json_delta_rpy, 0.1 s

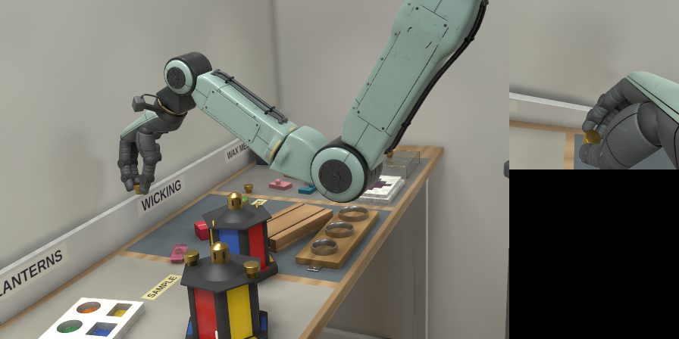R 653 292 167, -2 19 -98, 99 11 0, 16, tips 20 37 148, 31 71 150, 8 73 149, -13 52 68. Base. Camera -517 787 562, 80 -53 -29, -57 -82 -8

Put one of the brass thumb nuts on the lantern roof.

{"arm": {"position": {"x": -12.0, "y": -3.2, "z": 0.2}, "rotation": {"roll": 0.2, "pitch": -0.1, "yaw": 4.0}, "grip": 0.01}}
